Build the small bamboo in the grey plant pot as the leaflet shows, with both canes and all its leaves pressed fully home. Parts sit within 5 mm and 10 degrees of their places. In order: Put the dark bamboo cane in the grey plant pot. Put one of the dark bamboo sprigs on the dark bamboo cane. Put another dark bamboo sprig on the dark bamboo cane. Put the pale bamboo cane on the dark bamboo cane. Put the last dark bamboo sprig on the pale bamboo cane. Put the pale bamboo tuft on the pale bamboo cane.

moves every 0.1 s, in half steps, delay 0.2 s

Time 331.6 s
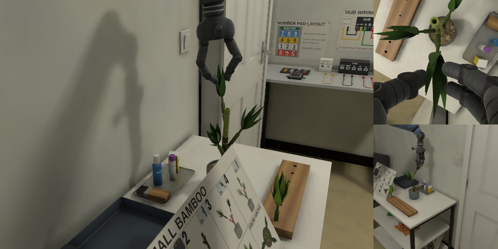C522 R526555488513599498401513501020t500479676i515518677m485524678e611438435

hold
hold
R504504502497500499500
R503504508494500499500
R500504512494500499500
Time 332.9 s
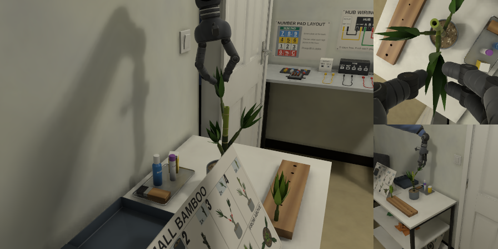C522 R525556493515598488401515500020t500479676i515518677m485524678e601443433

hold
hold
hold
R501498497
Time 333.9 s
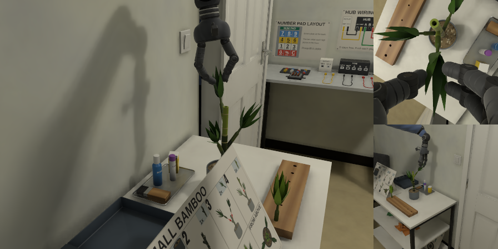C522 R524556493515598487401515499022t500477677i515518677m485525678e600443433

Rt500498500i500502500m500502500
Rt500497500i500503500m500503500
Rt500496500i500504500m500504500
Rt500488500i500514500m500510500
Rt500490500m500508500
Rt500494500m500503500
hold
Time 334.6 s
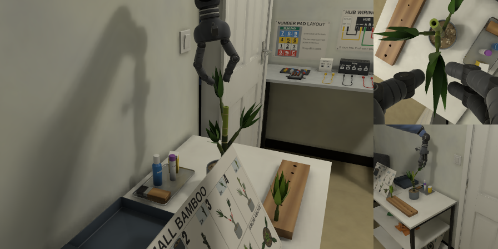C522 R524557493515598487401515500039t500469677i515527678m485532678e600443433

Ri500501501m500499500
hold
hold
R500478500
R497460502
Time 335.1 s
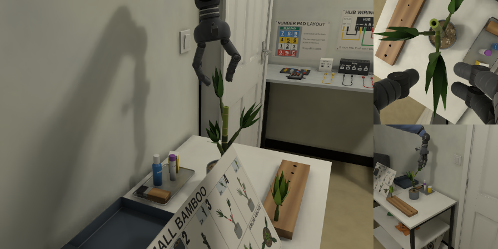C522 R524557493515598487401515500046t500465677i515534678m485534678e600443433

R494444502
R495442496
R493446471503502501500
R495460444504502499500t500496500i500503500m500504500
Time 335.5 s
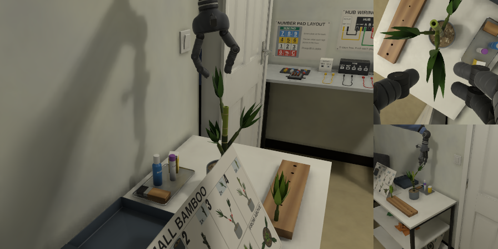C522 R523547494514598488401514499046t500465677i515534678m485534678e597440429

R500490419506502501500i500504500
R506522403508502502500e560490526
R515540395512502504500e571500535
R519544390515502505500e566506536
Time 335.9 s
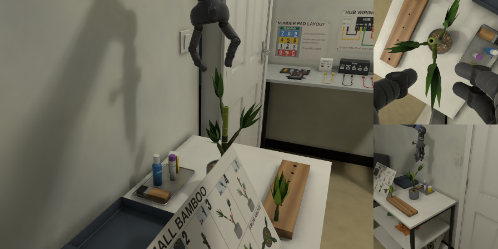C522 R522545479514599492401514502053t500462677i515537678m485537678e608434430

R525546388515502505500e562512536
R534546390516502506500e552514533
R544548395516502506500e550516529
R552548400514502507500e542518525
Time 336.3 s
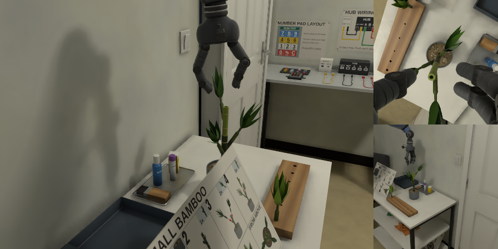C522 R526555457510599504401510505054t500461677i515538678m485537678e622434437

R561548403514502507500
R570548409516502506500
R576546415515502505500
R579546420512502504500
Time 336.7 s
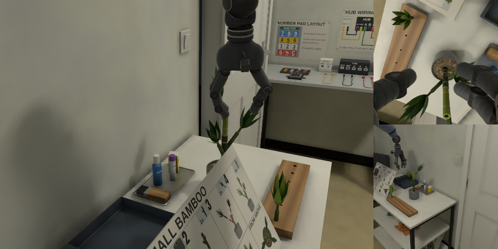C522 R538566437505598517400504507054t500461677i515538678m485537678e632436441

R580544429509502503500
R578542440509502503500e509510511
R566540455507502503500e501510509
R552540466e498518511
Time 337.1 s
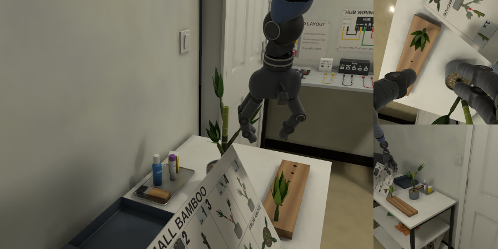C522 R554576423502597525400500509054t500461677i515538678m485537678e635437443

R532542484502500499500e492528517
R516540499
R505526504
hold
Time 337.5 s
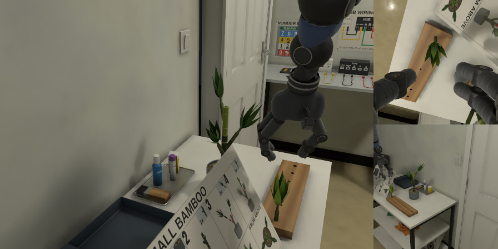C522 R561585419502596528400499509054t500461677i515538678m485537678e633441445

R502496499
hold
hold
hold
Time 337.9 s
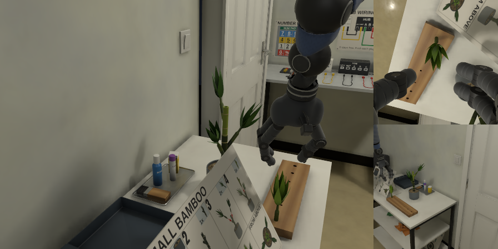C522 R561586419502596527400500509054t500461677i515538678m485537678e633442445

hold
R499498498
hold
hold
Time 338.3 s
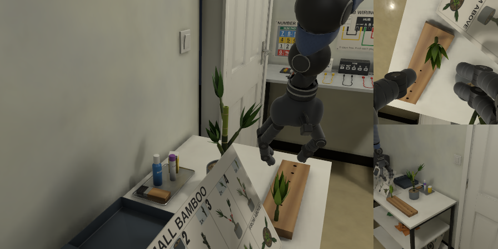C522 R561587419502596527400500509054t500461677i515538678m485537678e633442445

hold
R504514499498500501500
R505534504
R505548508
R505552511
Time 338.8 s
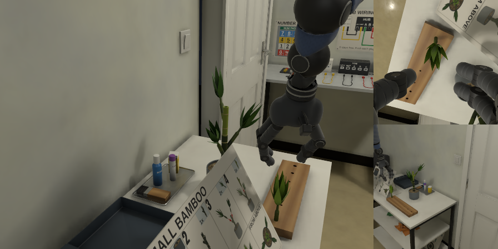C522 R561589420502596527400499509054t500461677i515538678m485537678e632445447

R507552510
R505548511500500500500
R504540509e491532515
R502530506
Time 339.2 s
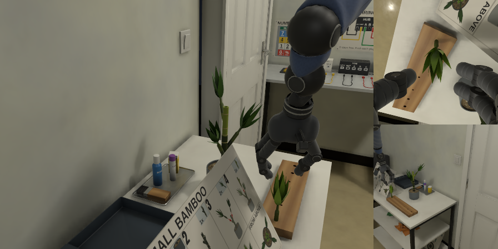C522 R562600422502596526400500509054t500461677i515538678m485537678e629453451

R502518503
R503512501
hold
hold
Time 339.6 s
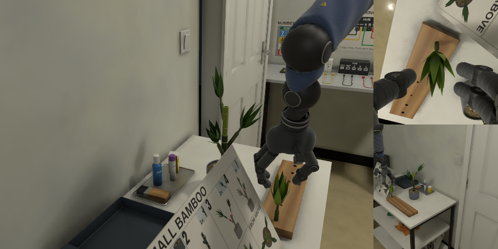C522 R562607424502596526400500509054t500461677i515538678m485537678e627456452

hold
Rt500506500i500494500m500495500
hold
Rt500506500i500494500m500495500
Rt500506500i500494500m500495500
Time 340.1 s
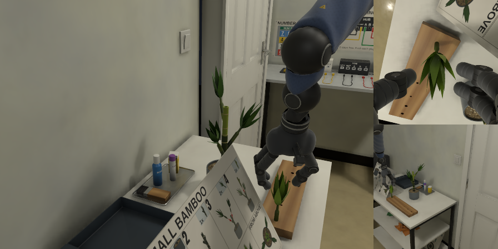C522 R562607424502596526400500509049t500464677i515535678m485536678e627457452

Rt500506500i500494500m500495500
Rt500506500i500494500m500495500
Rt500506500i500494500m500495500
Rt500506500i500494500m500495500
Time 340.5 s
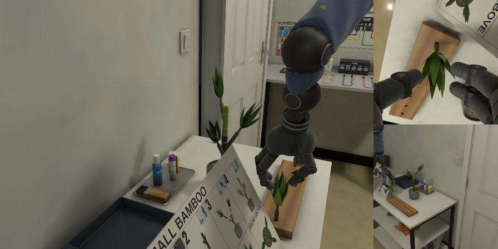C522 R562607424502596526400500509035t500471677i515528678m485529678e627456452

Rt500506500i500494500m500495500
Rt500506500i500494500m500495500
Rt500506500i500494500m500495500
Rt500506500i500494500m500495500
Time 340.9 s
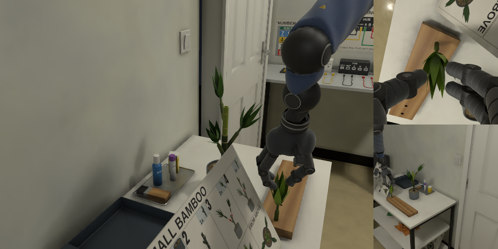C522 R562607424502596526400500509021t500478677i515521678m485524678e627456452

Rt500503500i500494500m500495500
Rt500505498i500496498m500497499
Rt500513495i500491496m500492497
Rt500520490i500485493m500486494
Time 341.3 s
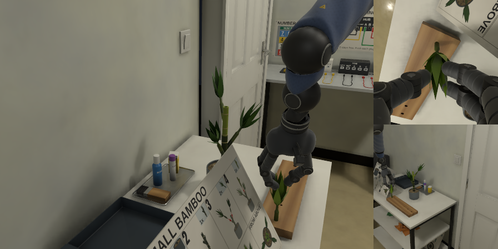C522 R562607424502596526400500509014t500482678i515517679m485520679e627456452

R502494499t500522490i500483493m500484494
R502488499i500482493m500484494
R503480498t500521490
R503470498m500484494
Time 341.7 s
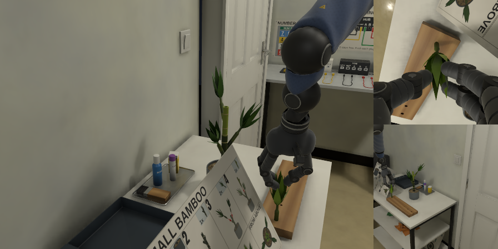C522 R562607424502596526400500509011t500484676i515516678m485519678e628456452

R503462498i500483493
R502454499
R502460499
hold
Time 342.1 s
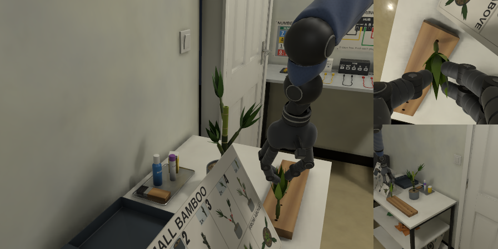C522 R562601424502596526400499509011t500484676i515516678m485519678e631451450

R502494499
hold
hold
R498468504499492498500
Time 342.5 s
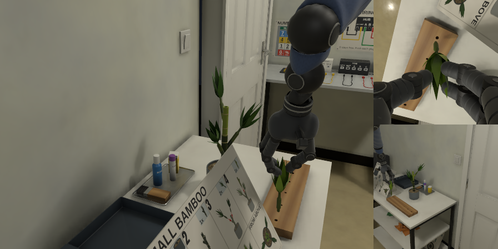C522 R562597424502596526400500509011t500484676i515516678m485519678e632450450

R492440513497480495500e533464488
R481426526492462491500e542458484
R475432535489448486500
R473438539489440486500
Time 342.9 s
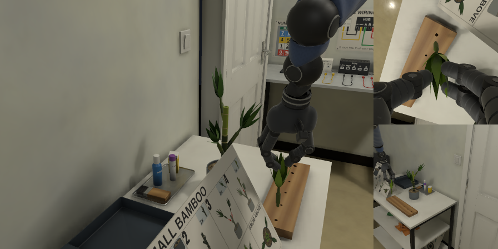C522 R560590426502597525400502499011t500484676i515516678m485519678e638443447

R475444538489436486500
R477448534488436489500
R480450532488436489500e515476486
R481452529489436490500e509476485
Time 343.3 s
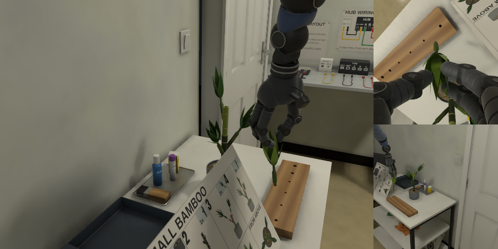C522 R554578434502599517411509456011t500484676i515516678m485519678e644437445

R480454527488434493500e505478485
R481458526488434493500
R484458530490436495500
R482458528488436496500
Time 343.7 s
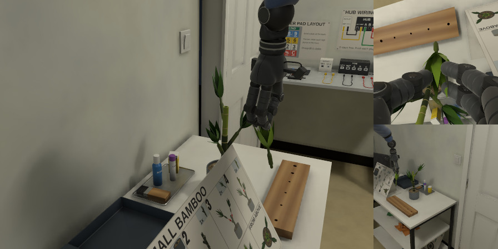C522 R550569441502600509441508419011t500484676i515516678m485519678e646431441

R481456526487434499500
R483456525488434500500
R483458525488434500500e480476477
R483458525488434500500
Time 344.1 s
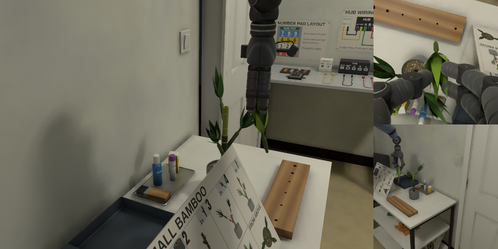C522 R546561447501600501485501401011t500484676i515516678m485519678e646427437

R481458526489434502500
R481458526489436505500
R482456528488436508500
R481454529488434508500
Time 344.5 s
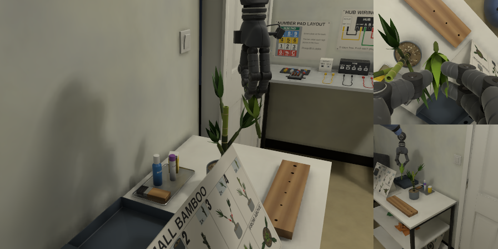C522 R542553453502600493532493406011t500484676i515516678m485519678e642420431

R481452529488434508500
R479452530489436509500
R477448531489436512500e455492479
R477444534489436512500e452500486
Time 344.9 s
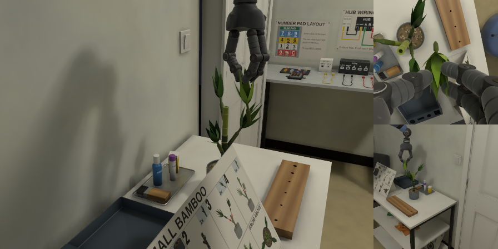C522 R537544459502599485572488432011t500484676i515516678m485519678e635415425

R476444540490438514500
R472448542492448513500
R473460539492460510500
R482490524496476505500
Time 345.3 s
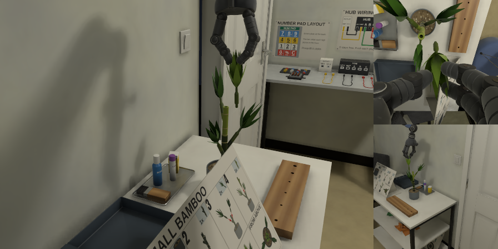C522 R532533467501597478595492471011t500484676i515516678m485519678e626413420

R494522509499492503500
R503524501
hold
hold
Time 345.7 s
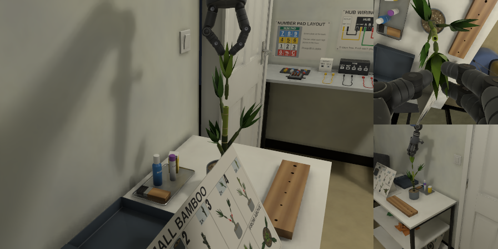C522 R528533472502597475599494485011t500484676i515516678m485519678e622416420

hold
hold
hold
hold
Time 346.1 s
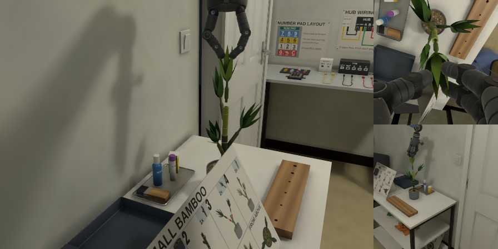C522 R528533472501597475599495485011t500484676i515516678m485519678e622415420

R505496497
R505496497
hold
R503496498500498500500
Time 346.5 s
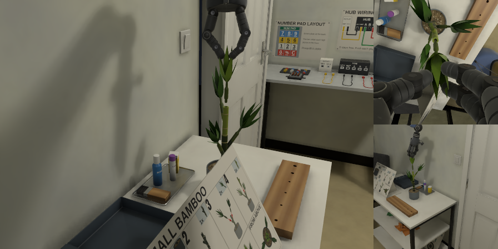C522 R528533472501597475599495485011t500484676i515516678m485519678e622415420

hold
R502500499500500500500
R502504499
R502506499
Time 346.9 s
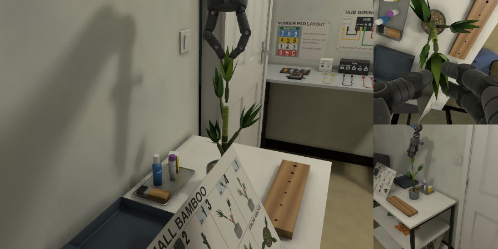C522 R528533472501597475599495485011t500484676i515516678m485519678e622415420

R502508499499500498500
R502508499
R501508497
R501506497
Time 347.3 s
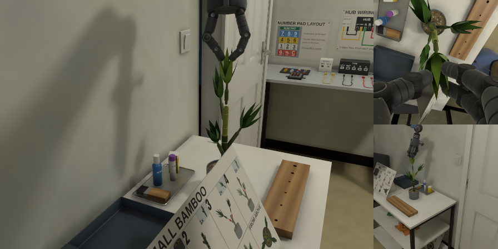C522 R528536472502597475599494485011t500484676i515516678m485519678e620417421

R503508498
R504508499t500520491m500483493
R504508502498502501500
R503510505
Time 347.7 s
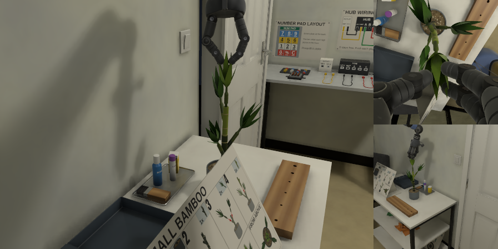C522 R528538472502597475599494485011t500484676i515516678m485519678e620418422

R503512505498500501500
R502510503
R503514501
R503516498
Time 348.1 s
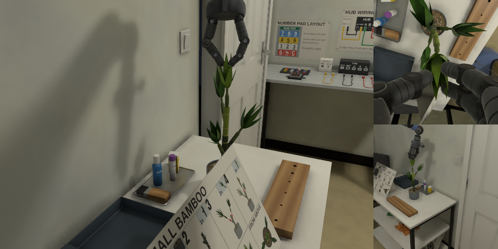C522 R528539473502596473599494485011t500484676i515516678m485519677e620419423

R502498499t500521490m500485495
R503496498
hold
hold
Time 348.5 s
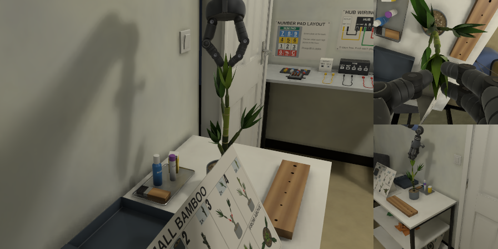C522 R528539474502596473599494485011t500484676i515516678m485519677e619419423

hold
hold
R503498498
R503496498
